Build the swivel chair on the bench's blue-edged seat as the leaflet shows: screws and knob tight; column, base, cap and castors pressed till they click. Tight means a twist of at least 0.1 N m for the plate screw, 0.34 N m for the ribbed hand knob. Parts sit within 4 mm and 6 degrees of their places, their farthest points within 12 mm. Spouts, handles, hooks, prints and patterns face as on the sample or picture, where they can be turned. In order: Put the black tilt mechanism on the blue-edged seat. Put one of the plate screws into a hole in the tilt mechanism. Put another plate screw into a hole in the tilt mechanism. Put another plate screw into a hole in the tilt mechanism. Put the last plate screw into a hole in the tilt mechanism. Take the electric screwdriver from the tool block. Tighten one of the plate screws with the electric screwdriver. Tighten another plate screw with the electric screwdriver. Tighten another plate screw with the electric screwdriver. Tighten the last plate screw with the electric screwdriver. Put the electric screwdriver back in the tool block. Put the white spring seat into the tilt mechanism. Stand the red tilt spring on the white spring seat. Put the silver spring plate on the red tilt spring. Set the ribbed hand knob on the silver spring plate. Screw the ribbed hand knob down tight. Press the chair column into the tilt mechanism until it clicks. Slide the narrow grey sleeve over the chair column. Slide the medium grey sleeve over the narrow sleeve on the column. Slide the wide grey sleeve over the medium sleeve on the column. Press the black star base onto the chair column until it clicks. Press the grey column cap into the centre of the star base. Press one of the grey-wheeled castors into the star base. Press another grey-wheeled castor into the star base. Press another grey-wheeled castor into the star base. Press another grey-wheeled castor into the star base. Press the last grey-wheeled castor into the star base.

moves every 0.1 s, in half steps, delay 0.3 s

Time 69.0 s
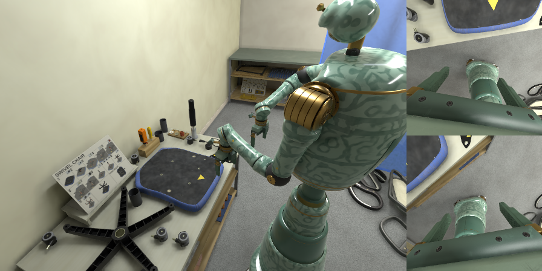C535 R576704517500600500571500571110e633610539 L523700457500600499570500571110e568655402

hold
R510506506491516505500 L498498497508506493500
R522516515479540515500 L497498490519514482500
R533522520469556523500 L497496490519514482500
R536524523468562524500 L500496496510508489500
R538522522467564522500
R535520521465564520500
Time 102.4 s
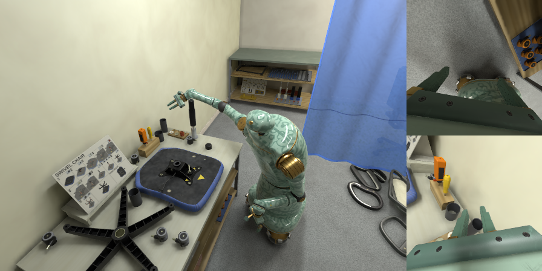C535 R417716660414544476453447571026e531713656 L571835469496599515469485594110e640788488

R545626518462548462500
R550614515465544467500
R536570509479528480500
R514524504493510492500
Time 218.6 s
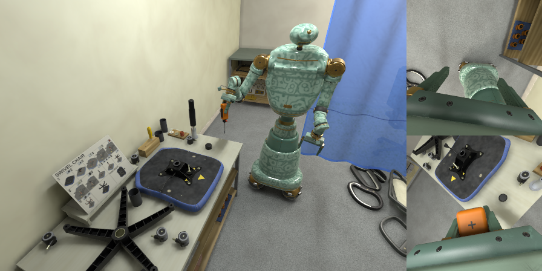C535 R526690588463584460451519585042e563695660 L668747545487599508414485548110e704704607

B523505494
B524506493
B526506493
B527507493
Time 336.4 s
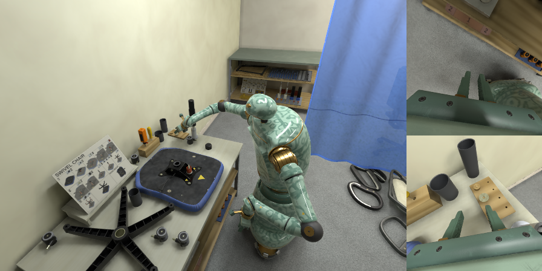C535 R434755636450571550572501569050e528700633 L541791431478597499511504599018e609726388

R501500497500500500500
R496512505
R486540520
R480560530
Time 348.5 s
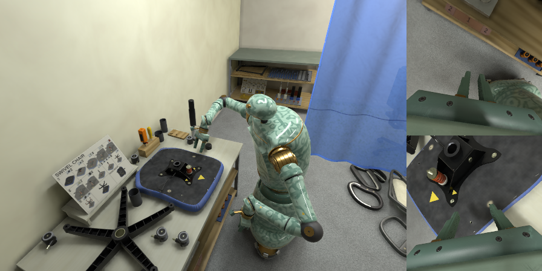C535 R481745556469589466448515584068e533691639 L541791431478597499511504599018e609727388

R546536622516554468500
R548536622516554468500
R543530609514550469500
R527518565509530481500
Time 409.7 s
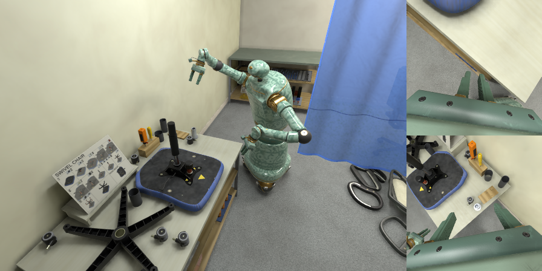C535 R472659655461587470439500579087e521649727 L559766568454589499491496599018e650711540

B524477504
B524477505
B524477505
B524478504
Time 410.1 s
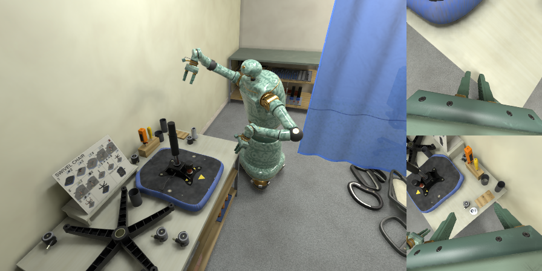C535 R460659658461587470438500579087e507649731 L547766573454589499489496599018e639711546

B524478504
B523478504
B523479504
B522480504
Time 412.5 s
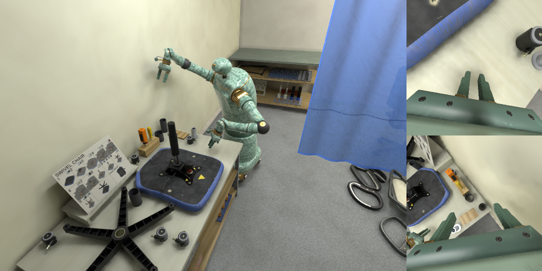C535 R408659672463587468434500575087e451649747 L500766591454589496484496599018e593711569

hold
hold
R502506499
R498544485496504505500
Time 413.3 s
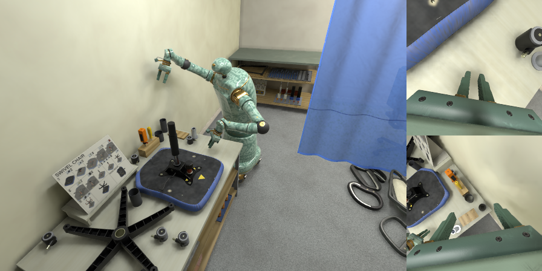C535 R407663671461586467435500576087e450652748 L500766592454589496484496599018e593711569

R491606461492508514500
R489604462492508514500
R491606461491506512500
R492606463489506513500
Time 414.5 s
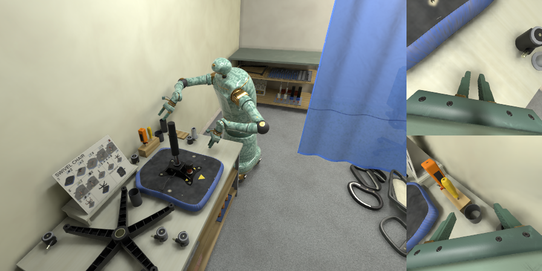C535 R401732646434564462449499586087e442693740 L499766592454589496484496599018e593711569

R497520495498502504500
hold
hold
hold
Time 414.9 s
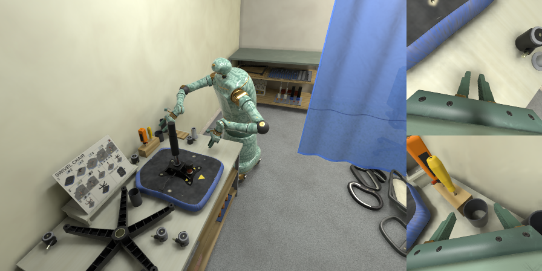C535 R399751639427557461453500588087e445706732 L499766591454589496484496599018e593711569

hold
R498498501
hold
hold
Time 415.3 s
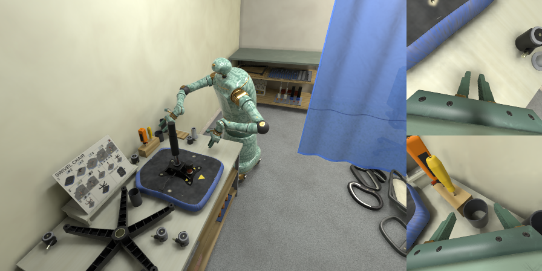C535 R399751639427556461453500588087e445706732 L499766592454589496484496599018e593711569

R500498500
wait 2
R485526490
R471554482
R469558483
R474544487
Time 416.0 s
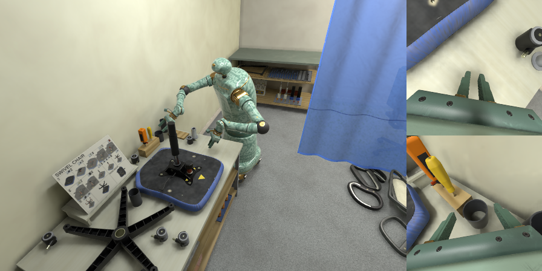C535 R399751639427556461454500589087e445706732 L500766592454589496484496599018e593711569

R481530491
R487522494
R492510498
R498502501
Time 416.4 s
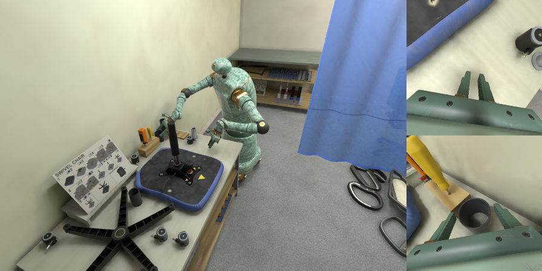C535 R393762636427556461454500589087e449711725 L499766592454589496484496599018e593711569

hold
R503498501500500500497
Re498492497
R500498500500500500497
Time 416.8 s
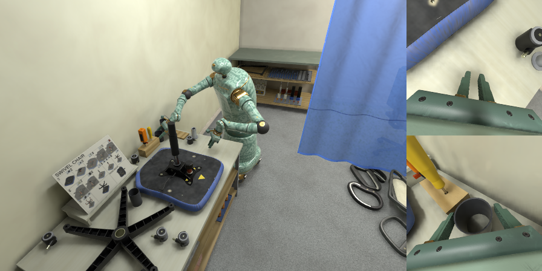C535 R391765635427556461454500589087e450713723 L499766592454589496484496599018e593711569

hold
R500500500500500500497
hold
R503498501500500500497
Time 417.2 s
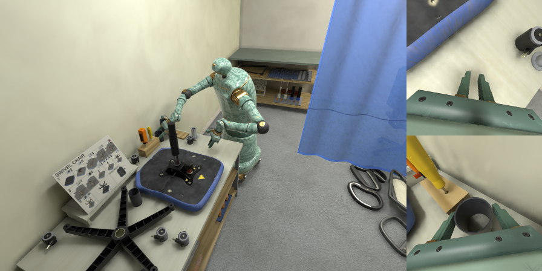C535 R391765635427556461454500589081e450712723 L500766592454589496484496599018e593711570

hold
R501498502500500500497
hold
R500498500500500500497
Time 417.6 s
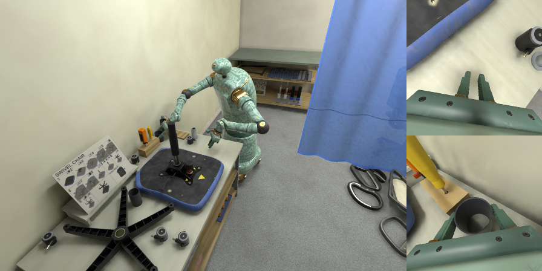C535 R391765635427556461453500589075e450712723 L500766592454589496484496599018e593711570

hold
R500498500500500500497
hold
R501496502
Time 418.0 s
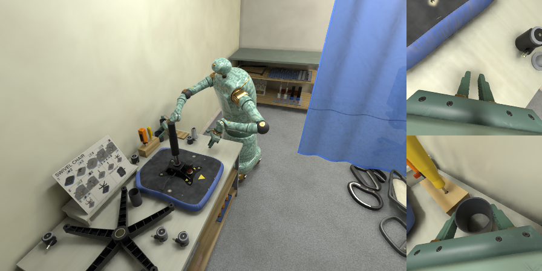C535 R391765635427556461453500589070e450712723 L500766592454589496484496599018e593711570

R502484499
R500466500
R501442502
R501432502
R500452500
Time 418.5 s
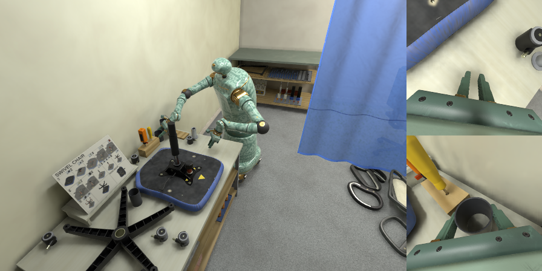C535 R391763635427556461453500589070e450711723 L499766592454589496484496599018e593711570

R502482499
hold
hold
hold
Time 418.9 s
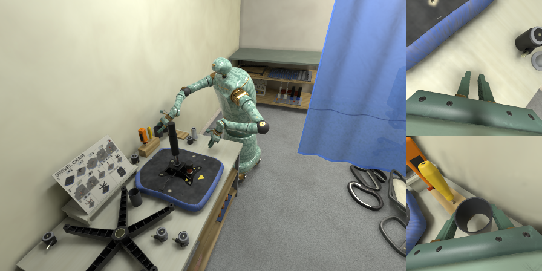C535 R391752635427556462453500589070e448706725 L500766592454589496484496599018e593711570

hold
hold
R503500501
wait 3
R497450506494502501500e488474514
R495402512490504503500e481452527
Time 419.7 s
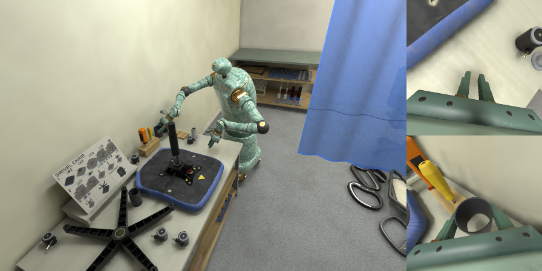C535 R391753635427556462454500589070e447706725 L499766592454589496484496599018e593711570

R493378509486504504500e483446526
R492378498483504503500e489452513
R489380490483504503500e493454504
R488380488481504504500e496454500
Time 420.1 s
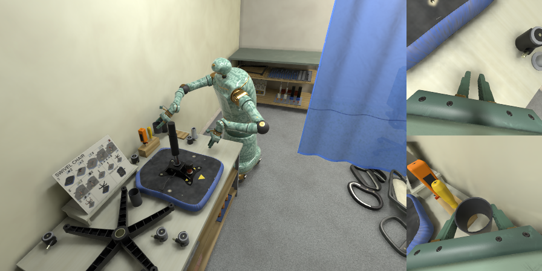C535 R390740636425553460455504589070e445701728 L499766592454589496484496599018e593711569

R489380485480504505500e500456496
R493380483480504502500e503456489
R495380484479504500500e505454488
R496380486479504500500e506454487
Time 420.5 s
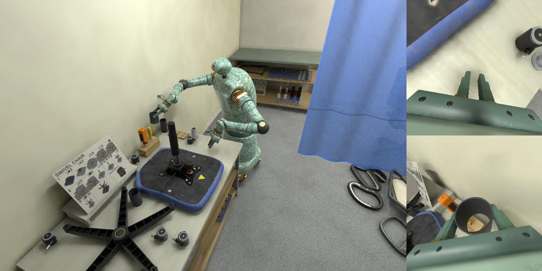C535 R388714634423546456457515589070e444691730 L499766592454589496484496599018e593711569

R497380488479504500500e509452483
R500382488478504499500e511452484
R500380488477504497500e515450478
R502388492480504498500e517454481
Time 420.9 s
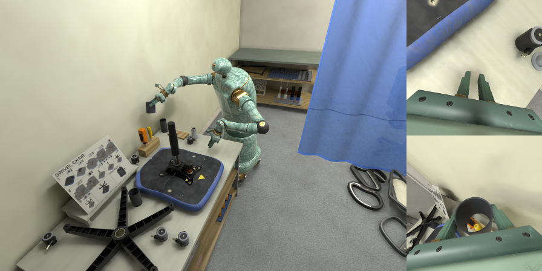C535 R386689631422539452460528587070e445681727 L499766592454589496484496599018e593711569

R502430496487502498500
hold
R500498500
hold
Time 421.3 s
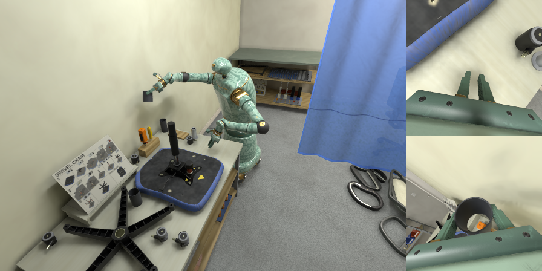C535 R386666628421534449464541584070e448671723 L500766592454589496484496599018e593711569

hold
R501498502 L498498501
L490500503502498503500
L482500508504496507500
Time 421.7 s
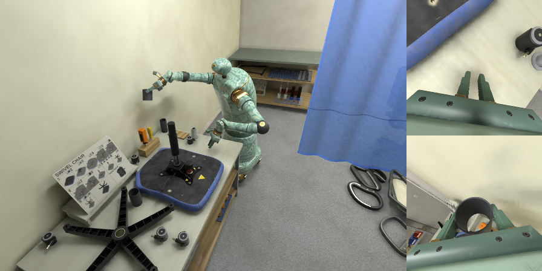C535 R386665628421534449464542583070e448670723 L499766592454589496484496599018e593711569

L470500515507494508500e482534506
L458498523508494509500e472544507
L445496530510496513500e461548509
L436490542511498515500e451548508
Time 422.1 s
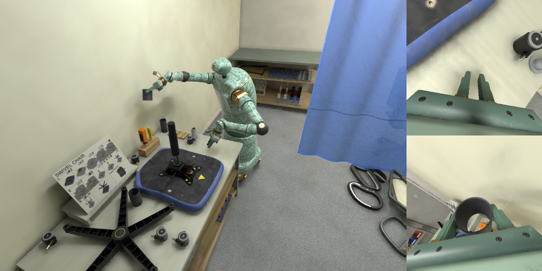C535 R386665628421534449464542583070e448670723 L497766593451587497482493598018e592713570

L428484551509502516500e438546509
L423478559507504517500e429542509
L425474562506506515500e425532507
L431470561504508514500e425522507
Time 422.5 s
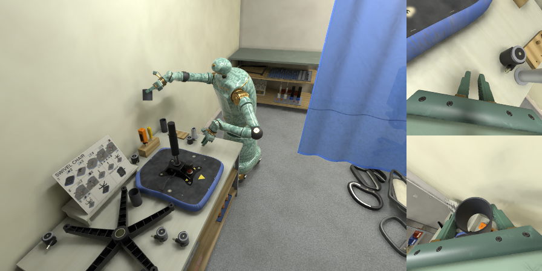C535 R386665628421534449464542583070e448670723 L484765600444583502481485597018e584723572

L440470556503510512500e431514505
L454474548502510511500e445506505
L467480535500508507500e460502503
L482486520499504505500e476500502
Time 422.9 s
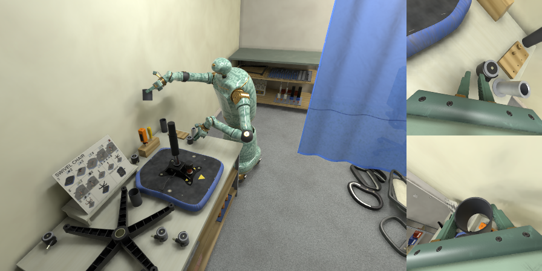C535 R386665628421534449464542583070e448670723 L468760613436576508487480597018e568731573

L493494509
hold
hold
L465486532499506505540
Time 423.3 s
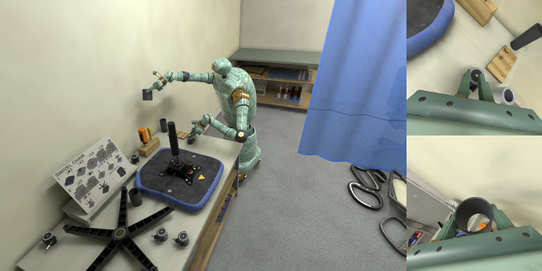C535 R386665628421533449464542583070e448670723 L462756619433573510493480598018e558732574

L429476565497512511540
L410472580496512514537
L413476581496512514500
L413478581494512513500
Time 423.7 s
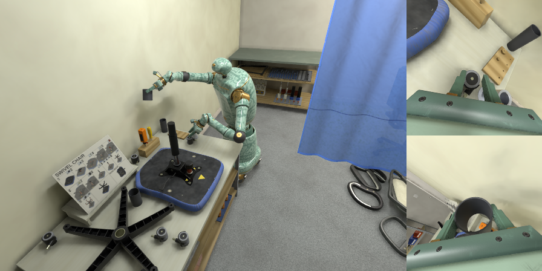C535 R386665628421533449464542583070e448670723 L457755623431571512496480598052e555733576

L413482581492512514500
L411486582492512514500
L412490579491510512500
L412494579489510513500
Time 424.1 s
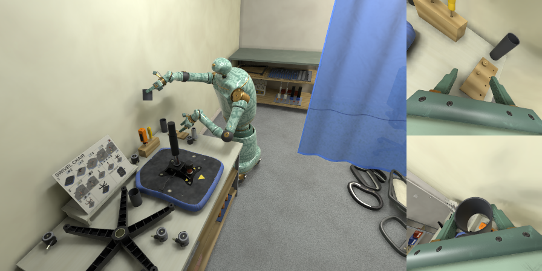C535 R386665628421534449464542583070e448670723 L438750640426566516506484598074e534739588

L413498581489510516500e433484567
L413500581489512516500
L421502574488510514500
L451500547492506510500
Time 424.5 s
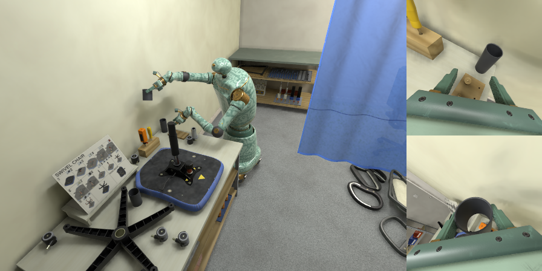C535 R386665628421534449464542583070e448670723 L418749657422560517515492598074e517739603

L485498518
hold
hold
L480526505
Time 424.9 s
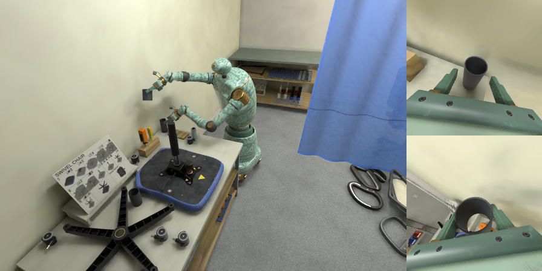C535 R386665629421534449464542583070e448670723 L405750670418555518521500598074e506735616

L459552510
L458554511
L469540507
L479528503
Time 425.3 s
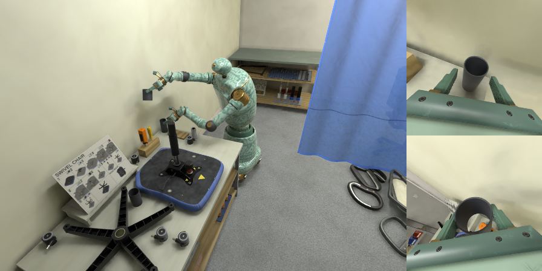C535 R386665628421533449464542583070e448670723 L402753670418555518522500598074e505735618

L485522502
L492512502
hold
hold
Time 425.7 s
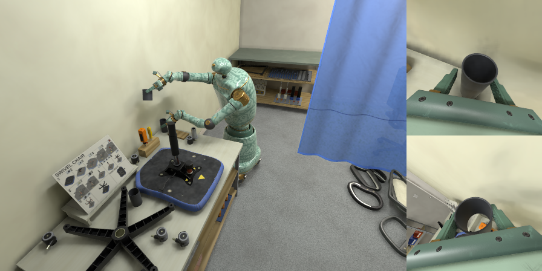C535 R386665628421534449464542583070e448670723 L395762672418555518522500598074e502733624

L501498502501500502497
hold
L502498499500500500497
L502498499
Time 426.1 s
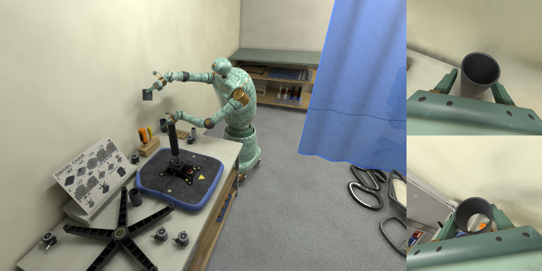C535 R386665628421533449464542583070e448670723 L395763672418555518522500598072e502733625

L500498500500500500497
L501498502
L501498502500500500497
hold
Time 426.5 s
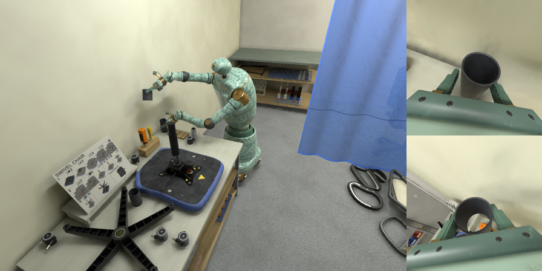C535 R386665628421534449464542583070e448670723 L395763672418554518522500598065e502733625

L503498501500500500497
hold
L502498499500500500497
L500498500
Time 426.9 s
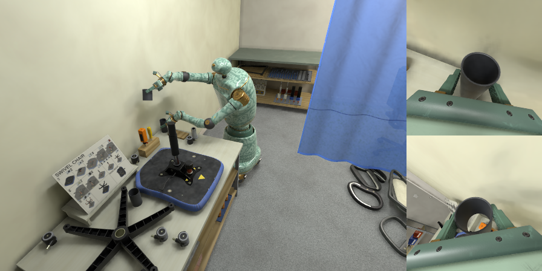C535 R386665628421534449464542583070e448670723 L395763672418554518522500598059e502733625

L500496500500500500497
L501482502
L501464502
L500444500e490480487
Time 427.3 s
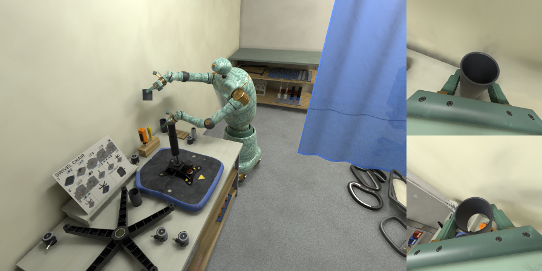C535 R386665628421534449464542583070e448670723 L395763672418555518522500598057e502733625

L502434499e486476485
L502454499
L501482502
hold
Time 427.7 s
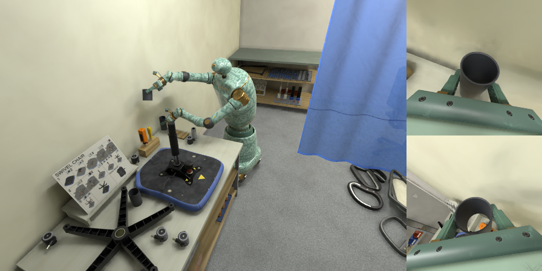C535 R386665628421533449464542583070e448670723 L394754672418554518522500598057e501731624

hold
R514446501493498504500
R526396501487496510500
R535374505484496512500 L503496501
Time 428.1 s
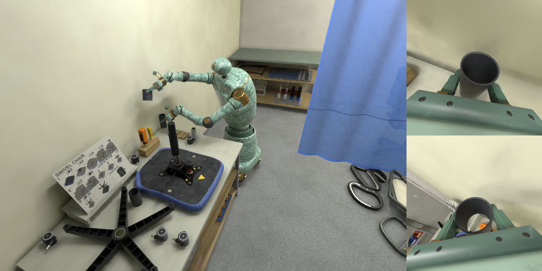C535 R386665628421534449464542583070e448670723 L395751672418555518522500598057e500729622

R536376507484496512500e515454505
R537380508484496512500e517450509
R541380511484496512500e516452507
R545380513484494512500e518456508
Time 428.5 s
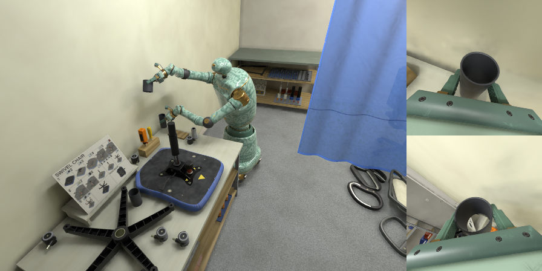C535 R391644629421524444459547578070e450664723 L395751672418555518522500598057e500729623

R547382517484494512500e519456509
R549384520484496512500e521458508
R552386525482496513500e519460509
R555390526484496512500e522462510
